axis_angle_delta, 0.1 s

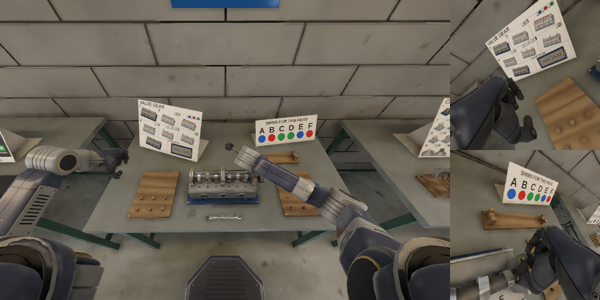R 508 -136 147, 0 0 -100, 75 -66 0, 10, tips 18 29 107, 18 65 108, 7 43 74, -10 40 66, -21 39 60. L 447 403 243, 0 0 -100, -100 -1 0, 20, tips 17 -22 106, 17 -72 108, 6 -43 74, -10 -40 66, -22 -39 60. Base. Head 0 49. Camera 111 1 742, 66 0 -75, 0 -100 0

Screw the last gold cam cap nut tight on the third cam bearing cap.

right position: 0.1 0.0 0.0; rotation: -0.06 0.07 1.00 0.8; gripper: 1.0; thumb: 0.0 0.0 0.0; index: 0.0 0.0 0.0; middle: -0.1 0.0 -0.1; ring: 0.0 0.0 0.0; little: 0.0 0.0 0.0
left position: 0.0 0.0 0.0; gripper: 2.1; index: 0.0 -0.1 0.0; middle: 0.0 0.0 0.0; ring: 0.0 0.0 0.0; little: 0.0 0.0 0.0
base: 0.0 0.0 0.0
